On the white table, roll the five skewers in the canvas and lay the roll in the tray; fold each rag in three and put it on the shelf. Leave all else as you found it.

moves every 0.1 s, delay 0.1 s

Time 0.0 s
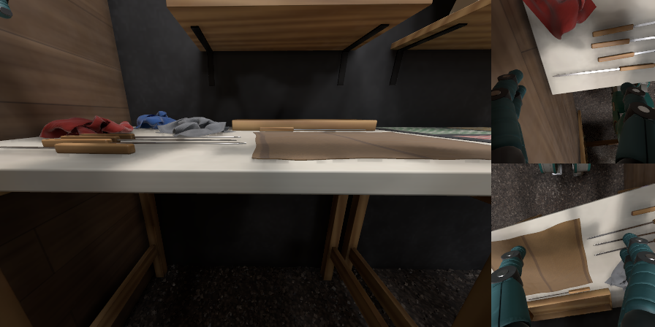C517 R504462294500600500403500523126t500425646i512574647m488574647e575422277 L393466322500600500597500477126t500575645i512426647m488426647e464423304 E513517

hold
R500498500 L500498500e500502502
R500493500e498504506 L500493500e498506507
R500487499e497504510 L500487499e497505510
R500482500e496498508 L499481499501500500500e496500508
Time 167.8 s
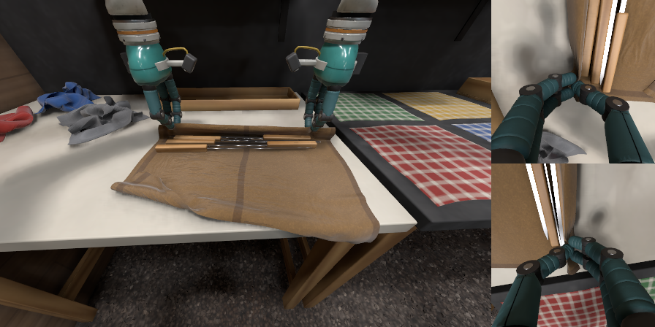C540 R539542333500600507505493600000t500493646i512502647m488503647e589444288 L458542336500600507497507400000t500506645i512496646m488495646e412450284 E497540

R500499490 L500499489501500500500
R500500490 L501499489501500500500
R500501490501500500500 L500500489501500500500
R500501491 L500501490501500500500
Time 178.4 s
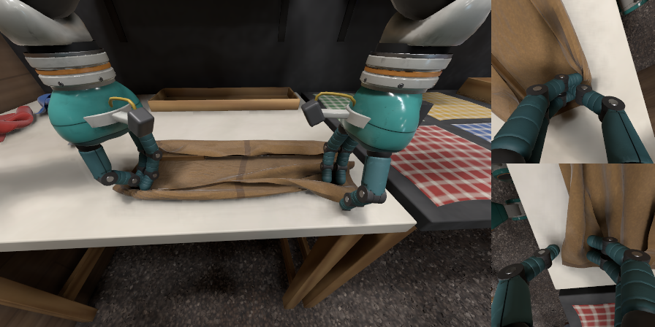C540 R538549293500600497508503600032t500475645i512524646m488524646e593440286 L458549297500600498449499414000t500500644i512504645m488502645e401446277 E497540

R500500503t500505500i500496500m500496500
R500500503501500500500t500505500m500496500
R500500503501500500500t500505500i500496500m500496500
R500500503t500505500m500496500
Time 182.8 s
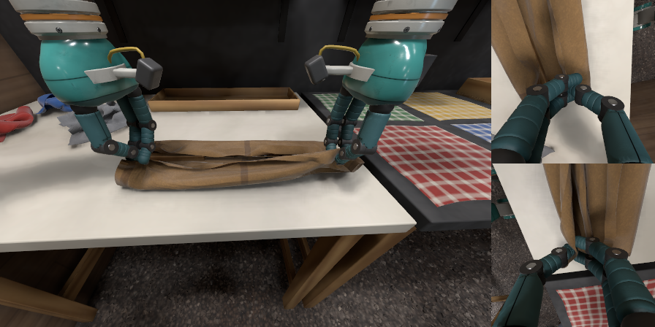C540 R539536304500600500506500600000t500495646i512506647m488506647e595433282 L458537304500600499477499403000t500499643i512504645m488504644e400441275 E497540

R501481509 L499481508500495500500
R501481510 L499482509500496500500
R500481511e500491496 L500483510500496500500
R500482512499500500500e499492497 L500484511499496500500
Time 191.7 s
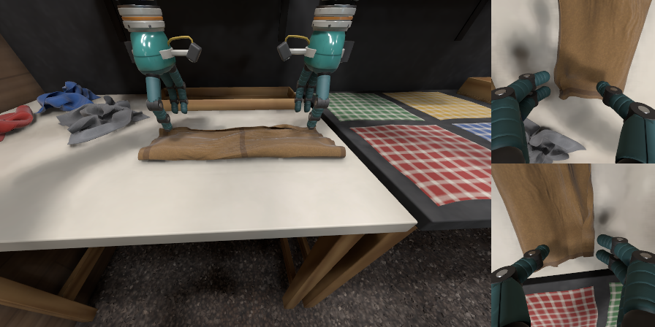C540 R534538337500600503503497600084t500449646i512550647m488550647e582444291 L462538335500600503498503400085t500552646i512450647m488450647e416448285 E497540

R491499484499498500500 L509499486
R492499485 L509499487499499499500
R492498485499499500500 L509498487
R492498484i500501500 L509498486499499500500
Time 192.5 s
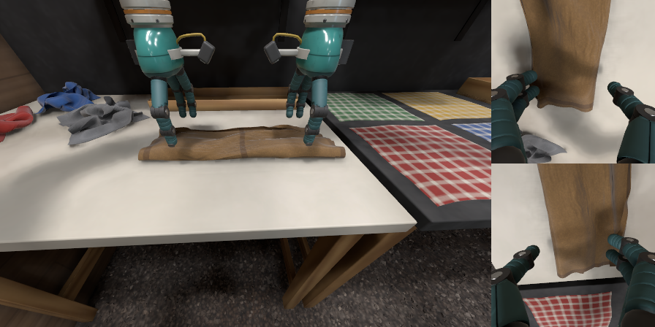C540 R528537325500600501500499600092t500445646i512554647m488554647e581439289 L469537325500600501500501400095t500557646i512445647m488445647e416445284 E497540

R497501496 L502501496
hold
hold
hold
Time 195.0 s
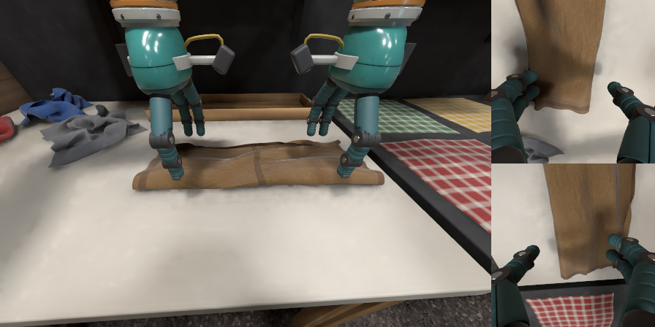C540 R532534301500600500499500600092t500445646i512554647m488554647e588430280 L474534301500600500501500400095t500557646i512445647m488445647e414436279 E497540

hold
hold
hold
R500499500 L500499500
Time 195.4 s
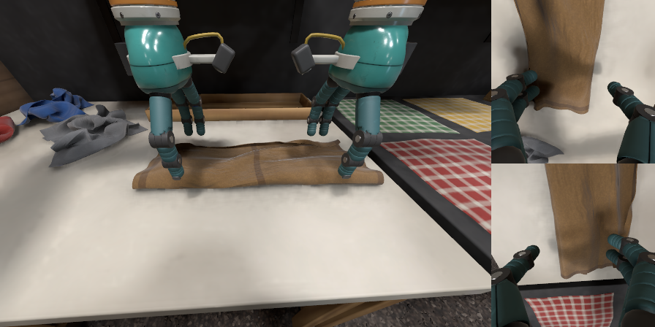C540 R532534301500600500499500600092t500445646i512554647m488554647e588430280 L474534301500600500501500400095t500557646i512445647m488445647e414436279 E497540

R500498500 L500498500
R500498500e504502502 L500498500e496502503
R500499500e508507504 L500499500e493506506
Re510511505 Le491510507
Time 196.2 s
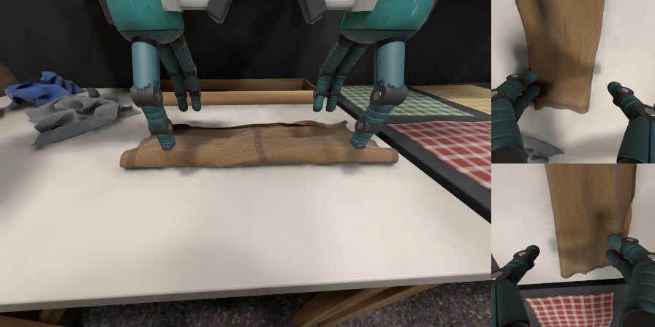C540 R534526306500600500498500600092t500445646i512554647m488554647e595429288 L476526306501600500502500400095t500557646i512445647m488445647e411434287 E497540

R500501500e504507500 L500500500e497507501
R499499501e500501500
hold
hold
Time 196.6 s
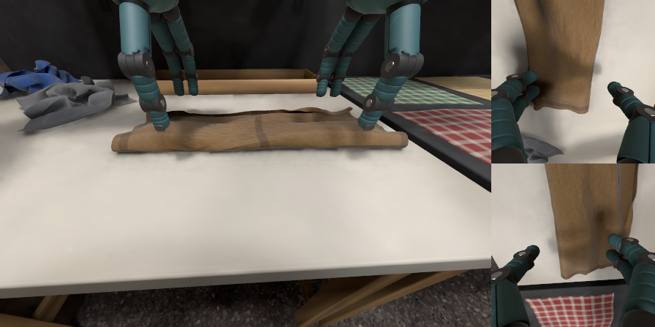C540 R532520309500600501498499600092t500445646i512554647m488554647e595424289 L474519308500600501502501400095t500557646i512445647m488445647e409429289 E497540

hold
hold
R500500500
Le494513503
Re501503501 Le488526504
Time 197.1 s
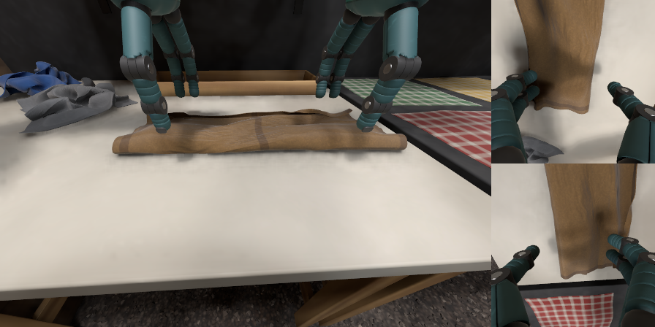C541 R536520304500600500499500600092t500445646i512554647m488554647e599424285 L479520304500600500501500400095t500557646i512445647m488445647e412431286 E497540

Le486532504
Re499496499 Le489530503
Le492534504
Le492532502
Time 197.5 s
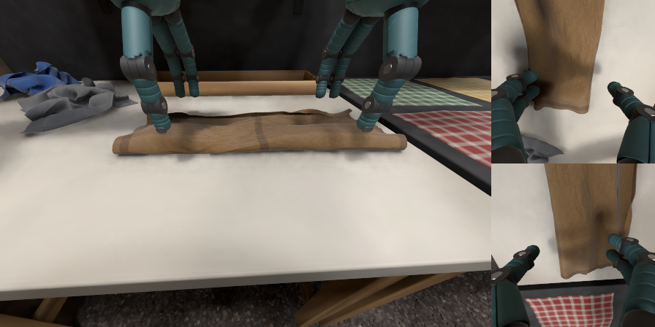C540 R536520304500600500499500600092t500445646i512554647m488554647e599424285 L479520304500600500501500400095t500557646i512445647m488445647e407445287 E497540

Le493533501
Le496534501
Le499534501
Le500535500
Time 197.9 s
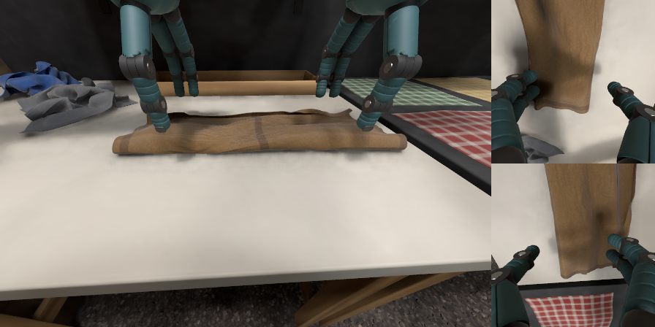C541 R536520304500600500499500600092t500445646i512554647m488554647e599424285 L479520304501600500501500400095t500557646i512445647m488445647e405459288 E497540

Le502535499
Le503531499
hold
hold
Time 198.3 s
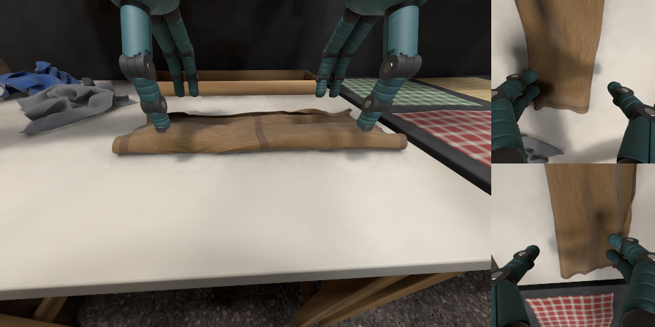C541 R536520304500600500499500600092t500445646i512554647m488554647e599424285 L479520304501600500501500400095t500557646i512445647m488445647e406471287 E497540

L500500500
hold
hold
Re503505501
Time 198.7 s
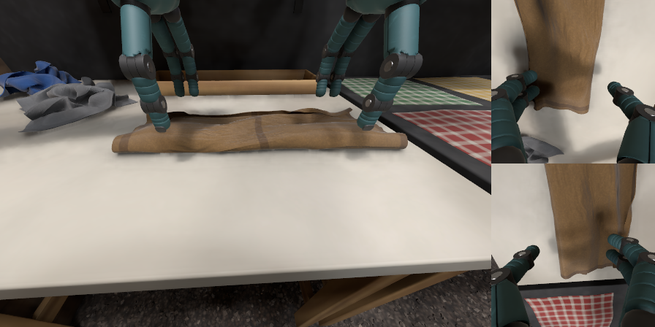C541 R536519304500600500499500600092t500445646i512554647m488554647e599424285 L479519304501600500501500400095t500557646i512445647m488445647e406471287 E497540

Re509514502
Re513522503 Le501503500
Re513526503
R501501500e512528503 Le500503500
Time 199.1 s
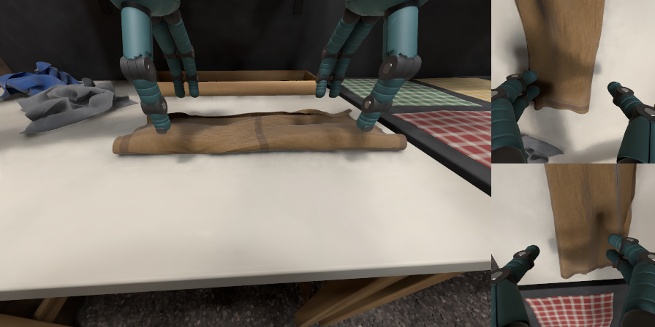C540 R536520304500600500498500600092t500445646i512554647m488554647e603433286 L479520304501600500501500400095t500557646i512445647m488445647e406472287 E497540

Re512526501
Re508527502
Re507528502
Re505528502
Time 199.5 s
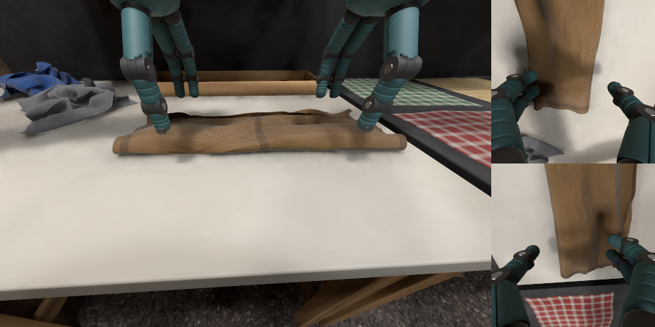C540 R536520304500600500499500600092t500445646i512554647m488554647e608445287 L479520304501600500501500400095t500557646i512445647m488445647e406472287 E497540

Re505528501
Re504529501
Re503530500
Re501531500
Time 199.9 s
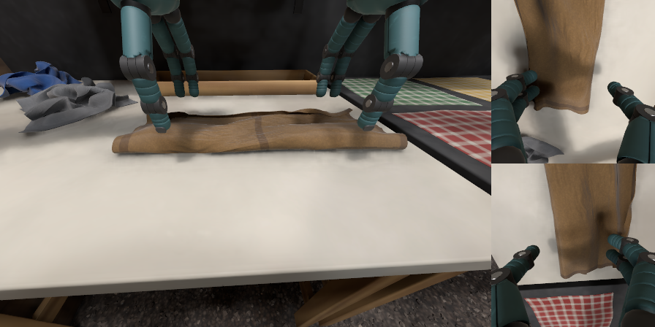C541 R536519304499600500499500600092t500445646i512554647m488554647e610457287 L479519304501600500501500400095t500557646i512445647m488445647e406472287 E497540

Re499530500
R501501500500500499500e498533500
Re496530499
hold
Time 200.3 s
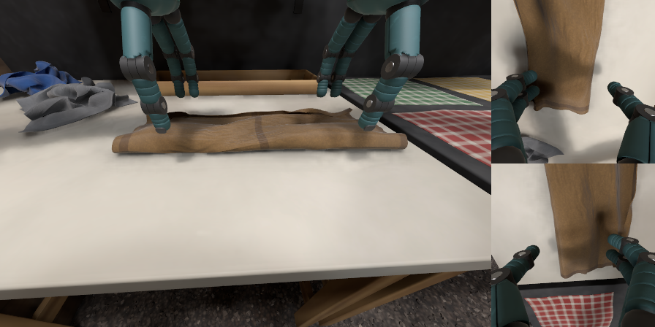C541 R536519304500600500499500600092t500445646i512554647m488554647e609471287 L479519304501600500501500400095t500557646i512445647m488445647e406472287 E497540

hold
hold
hold
R500502500t500502500i500499500m500499500 L500502500t500498500i500501500m500502500
R500504500501500500500t500505500i500496500m500496500 L500504500t500496500i500502500
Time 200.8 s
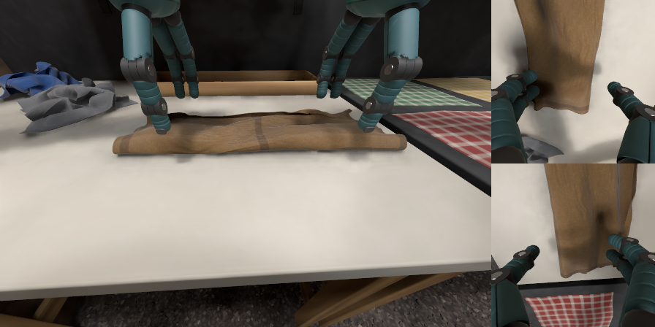C541 R536520304500600500499500600092t500445646i512554647m488554647e609472287 L479520304501600500501500400095t500557646i512445647m488445647e406472287 E497540

R500508501 L500508500501499500500t500488500i500509501m500509501
R500511501501500500500i500496500m500496500 L500511500502499501500t500499500i500501500m500502500
R500512500501500500500t500502500i500496500m500496500 L501512499t500490500i500508500m500509500
R499512500502500500500 L501511500501499500500t500503499i500500499m500499499
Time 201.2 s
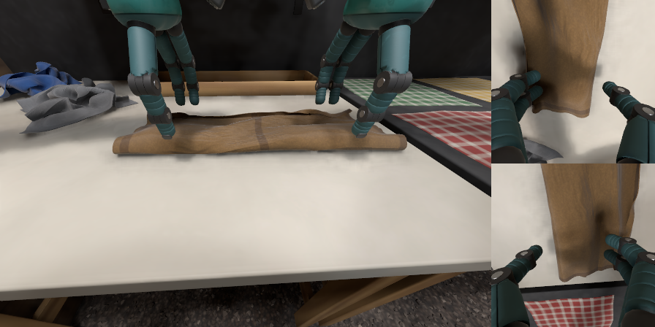C541 R536524304500600502499498600084t500449646i512550647m488550647e609474286 L479524304500600502502502400084t500550646i512449647m488450647e406474287 E497540

R499511501t500498500i500499500m500499500 L500511500501499500500t500496500i500505500m500505500
R500511501501500501500t500505500i500495500m500495500 L500512500502499500500t500505500i500498500m500496500
R500512501t500502500i500499500m500499500 L500512500t500503500i500498500m500497500
R500511500t500505500i500496500m500496500 L500511500
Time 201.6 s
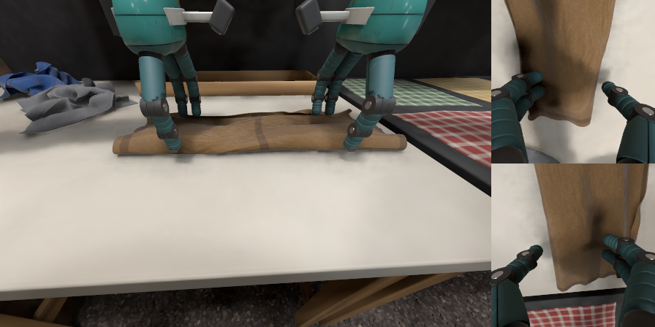C541 R536529305499600503499497600078t500451646i512546647m488546647e609477285 L479529304500600504504504400081t500550646i512452647m488452647e406477286 E497540

R500509500t500499500i500502500m500502500 L500509500
R500506500 L500506500
Rm500502500
hold
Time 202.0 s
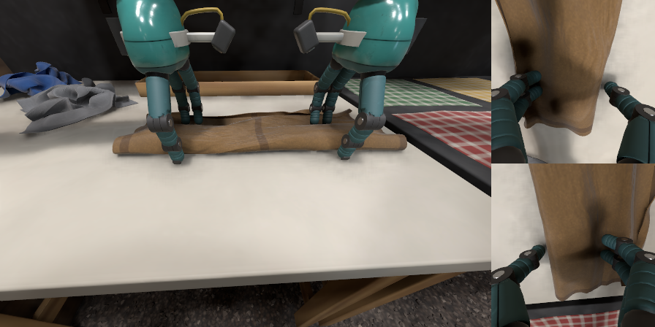C541 R536532305499600503499497600078t500452646i512547647m488547647e609478285 L479532304500600503503503400085t500552646i512450647m488449647e406478286 E497540

hold
Rt500504500i500495500m500495500 Lt500493500i500505500m500505500
hold
Rt500504500 Lt500494500i500505500m500505500
Rt500504500i500495500m500495500 Li500505500m500505500
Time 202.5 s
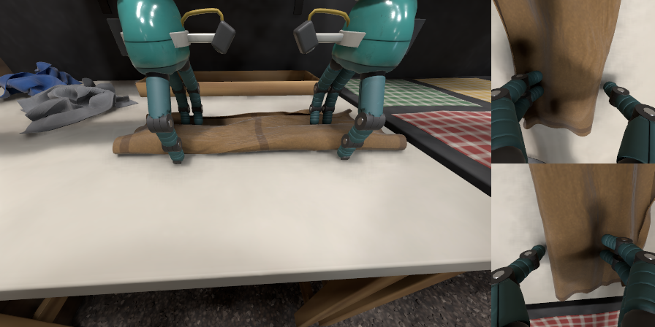C540 R536532305499600503499497600073t500454646i512544647m488544647e609478285 L479532303500600503503503400079t500549645i512454647m488453647e406479286 E497540

Ri500495500m500495500 Li500505500m500505500
Rt500505500i500495500m500495500 Lt500501500i500505500m500505500
Ri500495500m500495500 Li500505500m500505500
Rt500505500i500495500m500495500 Li500505500m500505500
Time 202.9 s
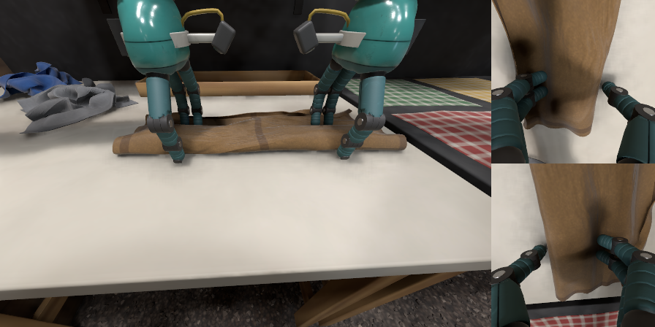C540 R532533309499600503498497600066t500455646i512539647m488539647e605479290 L475533307500600503504503400074t500549645i512459647m488458647e402480289 E497540

Rt500505500i500495500m500495500 Li500505500m500505500
Rt500505500i500495500m500495500 Li500505500m500505500
Rt500505500i500495500m500495500 Li500505500m500505500
Rt500505500i500495500m500495500 Li500505500m500505500
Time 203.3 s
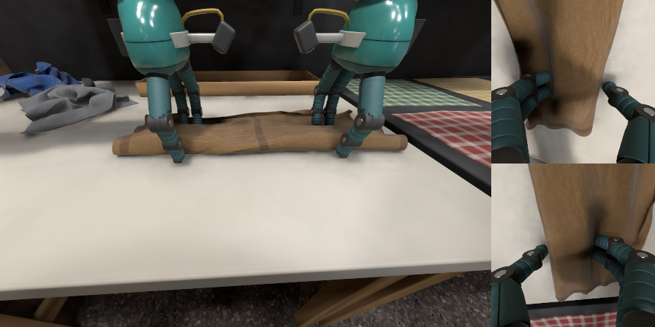C540 R536532305499600503499497600057t500458645i512532647m488532647e609478285 L479532304500600503503503400068t500549645i512465647m488464647e406479286 E497540

Rt500505500i500494500m500494500 Li500505500m500505500
Rt500505500i500494500m500494500 Li500505500m500505500
Rt500499500i500494500m500494500 Li500505500m500505500
Rt500499500i500494500m500494500 Li500505500m500505500
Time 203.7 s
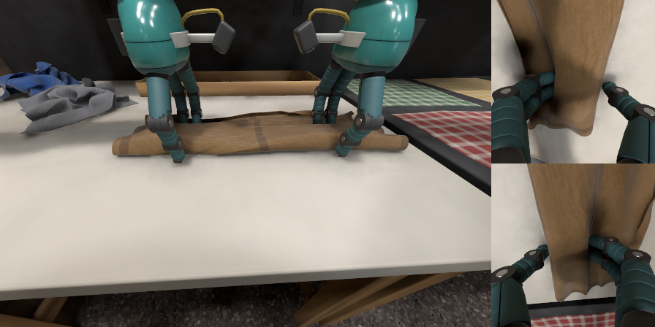C540 R536532305499600503499497600049t500460646i512527647m488527647e609478285 L479532304500600503503503400064t500550645i512469647m488469647e406478286 E497540

Ri500494500m500494500 Li500505500m500505500
Ri500494500m500494500 Li500505500m500505500
Ri500494500m500494500 Li500505500m500505500
Ri500494500m500494500 Li500506500m500505500
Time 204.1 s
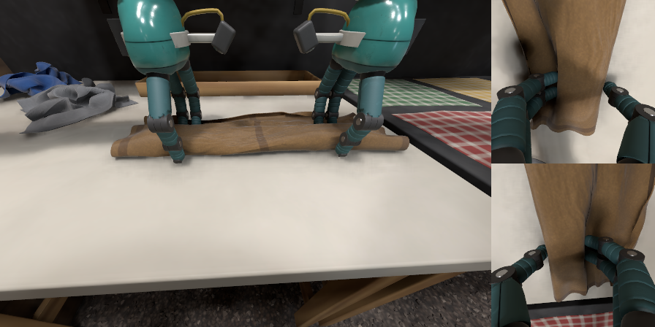C541 R536532305499600503499497600043t500459645i512520647m488520647e609478285 L479532304500600503503503400058t500550645i512475647m488474647e406478286 E497540

Ri500494499m500494499 Li500506500m500506500
Ri500494499m500494499 Li500506500m500506500
Ri500494499m500494499 Li500506500m500506500
Ri500494500m500495500 Li500506499m500507499
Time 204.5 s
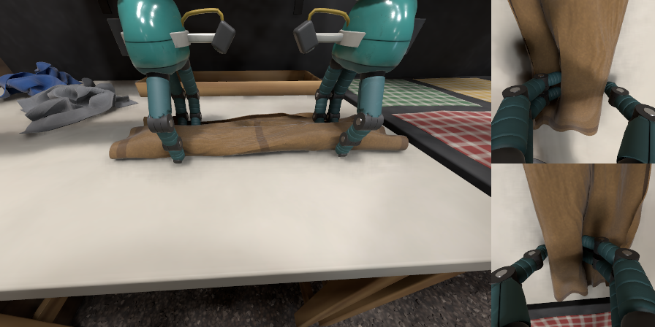C541 R536532305499600503499497600040t500458645i512516647m488515647e609478285 L479532304500600504504504400055t500551645i512480647m488478647e406478286 E497540

Ri500494500m500495500 Li500507499m500507499
Rt500501500i500493499m500494500 Li500507499m500507499
Rt500501500i500492499m500493499 Lm500507499
Rt500501500i500497499m500493499 Li500506499m500507499
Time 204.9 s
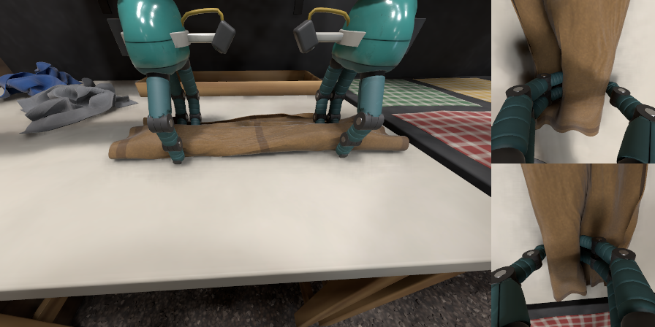C541 R536532305499600504499496600040t500456645i512513648m488512648e609478285 L479532304500600504504504400053t500553645i512483647m488482647e406478286 E497540

Rt500505500i500494498m500495498 Li500506499m500507499
Rt500517498i500488494m500488494 Li500506499m500502499
Rt500527495i500481491m500482491 Li500506499
Rt500529494i500480491m500481491 Lt500491500i500504498m500505498
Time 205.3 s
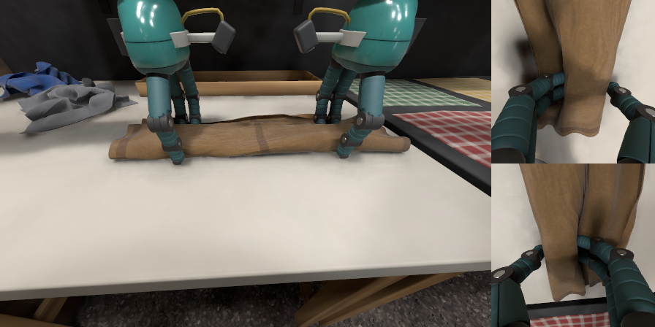C541 R536532305499600504499496600033t500459645i512510646m488509646e609478285 L479532304500600504503504400050t500552645i512487647m488485647e406478286 E497540

Rt500528494i500480491m500481491 Lt500481500i500510496m500512496
Lt500470497i500516492m500518492
Lt500468496i500519492m500519492
Rt500521494i500484493m500483493 Lt500474495i500516494m500516494
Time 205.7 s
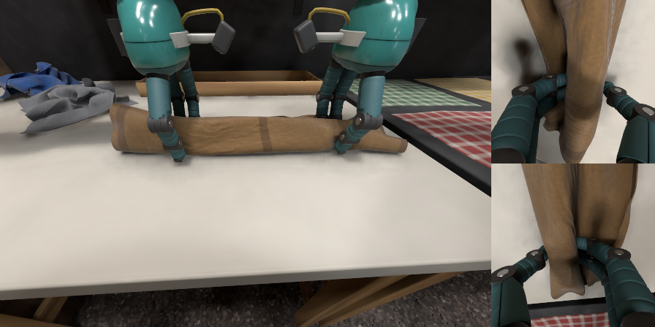C540 R532533309499600503498497600015t500469644i512501643m488502643e605480290 L475533307500600503504503400029t500539645i512494644m488494643e402480289 E497540

Lt500475494i500517494m500516494
Rm500483493 Lt500475494m500517493
Rt500523493i500484493m500483492 Lt500477494i500518492m500518492
Rm500483491 L500500501t500485496i500515495m500515495
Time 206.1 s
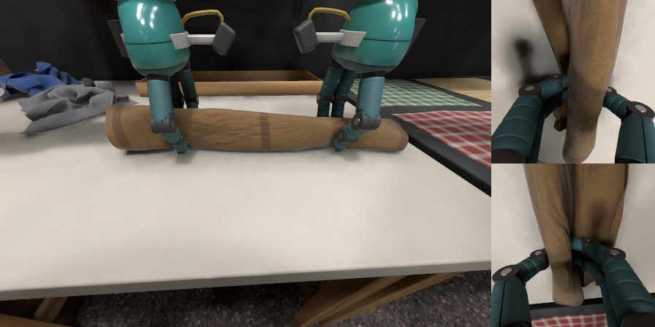C540 R536532305499600504499496600014t500469644i512500644m488500645e609478285 L479533304500600504504504400000t500521641i512505641m488505640e406479286 E497540

Lt500490498i500512497m500511498
Ri500484492m500483491 Lt500495500i500507499m500506500
Ri500484492 Lt500498500i500503499m500502500
Rt500524492 Lt500496500i500503499
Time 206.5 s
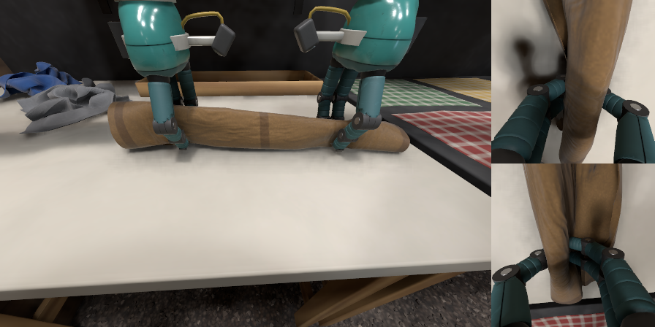C540 R536532305499600504499496600014t500469645i512499644m488499645e609478285 L479532304500600504504504400000t500523643i512506644m488506644e406479286 E497540

hold
Rm500483490
R500502501
Lt500495499m500504498
Ri500483492 Lt500494499i500505497
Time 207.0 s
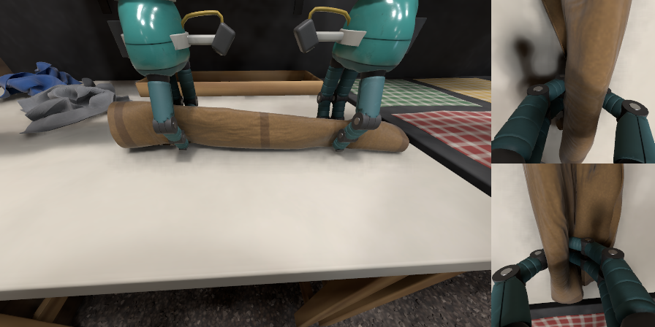C540 R536532305499600504499496600014t500469644i512499644m488499645e609478285 L479532304500600504504504400001t500523643i512505644m488505644e406479286 E497540

Lm500505498
Lt500493498
Rt500525492 Li500506497m500505497
L500500501t500492498m500506497
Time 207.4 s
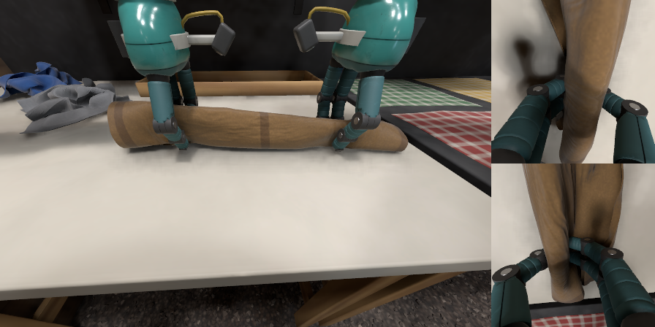C540 R531533309499600504498496600014t500469645i512499645m488499645e605479290 L475533308500600504504504400000t500522643i512505644m488506644e402480289 E497540

hold
Lt500492498m500506497
Li500507496
R501500500 L500497500
R501498500501500499500 L500495500
R500496500i500483491 L500494500501500500500t500493498i500506497
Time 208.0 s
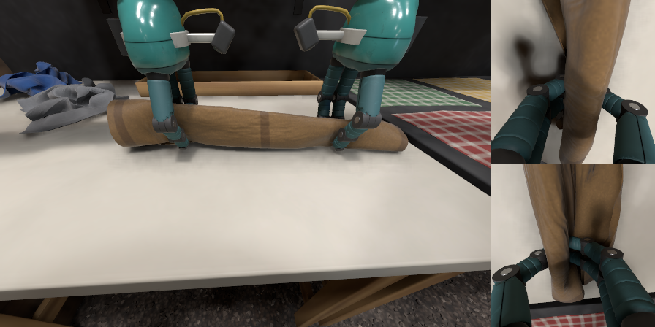C541 R536531305499600504499496600014t500469645i512499645m488499645e609478285 L479531304500600504504504400000t500522643i512505644m488506644e406478286 E497540

R500495500 L500495500t500496499i500503498m500503498
R500495500501499500500 L500495500501500500500
R500495500 L500495500502500500500
R500495500502500500500 L500495500503500500500
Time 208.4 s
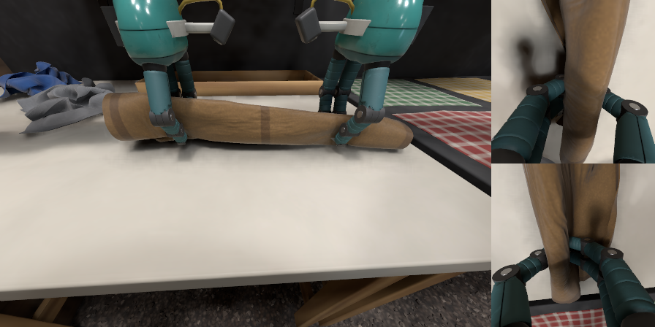C541 R536529305499600506498494600014t500469645i512499645m488499645e610477285 L479529304500600506503506400000t500522643i512505644m488505644e406477286 E497540

R500495500503500499500 L500495501503500500500
R500496501503500499500 L500494500503500501500t500495499i500505498m500504498
R499496501503500500500 L499494500503500501500t500492498i500506497m500506497
R499495501503499500500 L499495500503500500500t500490497i500508496m500508496
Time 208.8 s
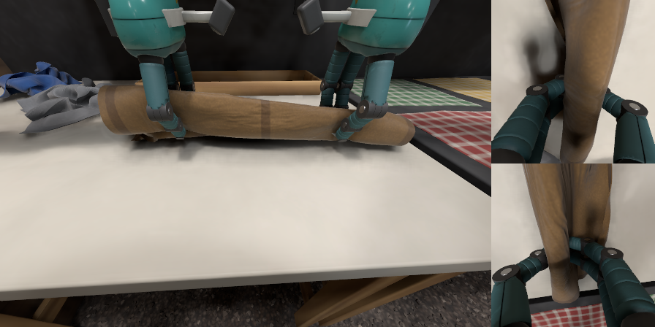C541 R536527306499599510499490599014t500469645i512499645m488499645e610476285 L479527304499599510503510401000t500522643i512505644m488506644e406476286 E497540

R500495501503499500500 L499495501503500500500t500487496i500510495m500509495
R500495501503500500500 L500495500503500500500t500485494i500512493m500511493
R500496501503500499500 L500495500503500500500t500483493i500513492m500512493
R499496501503499499500 L499495501503500500500
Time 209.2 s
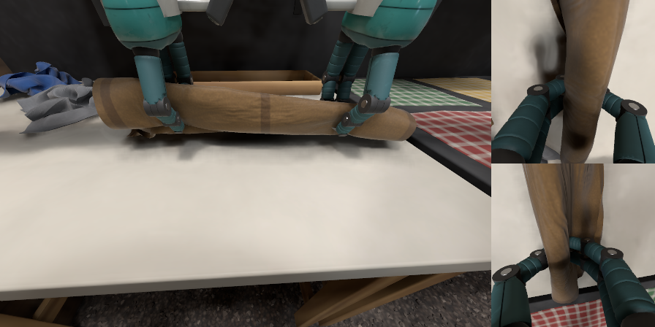C541 R536525306499599516498484599014t500469645i512499645m488499645e610475285 L479525304499599516503516401000t500521643i512506644m488506643e405475286 E497540

R499496500502499500500 L499496501503500500500m500512493
R500498500501500500500
hold
hold
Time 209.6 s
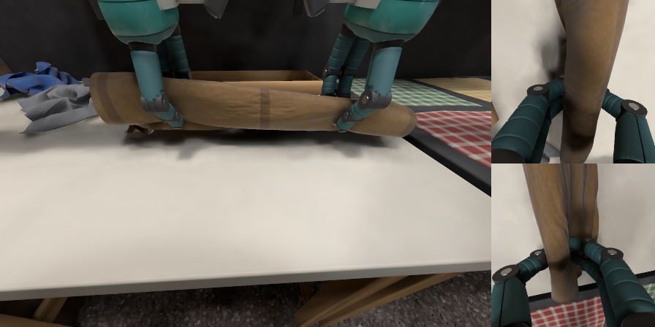C541 R536524307499598517498483598014t500469645i512499645m488499645e610474285 L479524305499598518503518402000t500521643i512506643m488506643e405474286 E497540

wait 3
R499500503501500500500 L499499503501500500500
R498500506502499500500 L498499506502500500500
R497499511504499500500 L496500511504500500500
R495499516506500500500 L495501515505500500500
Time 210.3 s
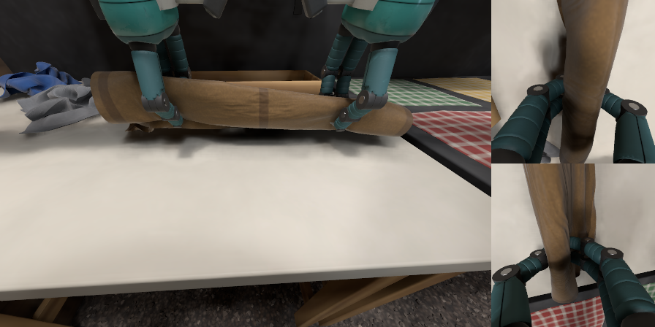C541 R535524309498598521497479598014t500469645i512500645m488499645e609475285 L478524308499598521503521402000t500521643i512506643m488506643e404474286 E497540

R494500518506500499500m500483490 L494500517506500501500
R495500518506499499500 L495500517506500501500
R495499518506499500500 L495500517506500500500
R495499518506499500500 L494500516506500500500
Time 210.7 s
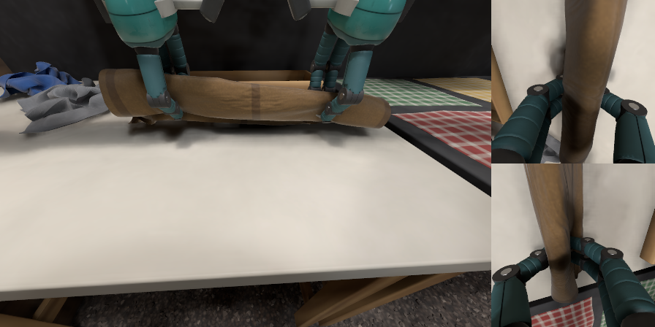C541 R533524317499596528497472596014t500469645i512499645m488499645e607475287 L476524314498596528503528404000t500521643i512506643m488506643e403474285 E497540

R494499518506499500500 L494500516507500500500
R495499518506499500500 L494500517507500500500
R495499517506500500500 L494499516506500500500e497496499
R495498517507500500500 L495498516506500501500
